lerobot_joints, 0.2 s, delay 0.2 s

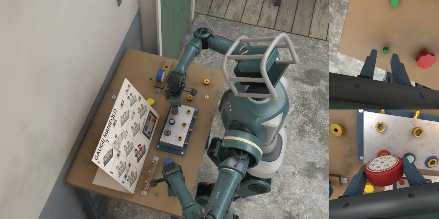R joints 75 27 -80 113 -101 98 64, 376 -58 103, 0 0 -100, -34 94 0, 65. L joints 101 87 -125 136 -101 76 -115, 256 320 38, -11 -3 -99, 26 -97 0, 28. Torso joints 387. Base. Camera 80 984 1784, 17 -51 -85, -95 -30 -1
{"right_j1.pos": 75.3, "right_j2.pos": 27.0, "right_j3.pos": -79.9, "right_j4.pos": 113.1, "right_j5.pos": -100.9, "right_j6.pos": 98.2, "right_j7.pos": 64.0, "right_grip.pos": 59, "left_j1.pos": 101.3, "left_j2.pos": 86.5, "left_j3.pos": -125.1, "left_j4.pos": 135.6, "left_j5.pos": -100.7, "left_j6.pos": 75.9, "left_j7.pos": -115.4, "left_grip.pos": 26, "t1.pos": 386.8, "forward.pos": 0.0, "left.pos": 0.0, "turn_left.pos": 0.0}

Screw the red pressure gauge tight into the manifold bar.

{"right_j1.pos": 72.3, "right_j2.pos": 26.5, "right_j3.pos": -76.6, "right_j4.pos": 112.8, "right_j5.pos": -102.2, "right_j6.pos": 100.4, "right_j7.pos": 112.1, "right_grip.pos": 51, "left_j1.pos": 101.3, "left_j2.pos": 86.5, "left_j3.pos": -125.1, "left_j4.pos": 135.6, "left_j5.pos": -100.7, "left_j6.pos": 75.9, "left_j7.pos": -115.5, "left_grip.pos": 26, "t1.pos": 386.8, "forward.pos": -0.1, "left.pos": 0.1, "turn_left.pos": 0.0}
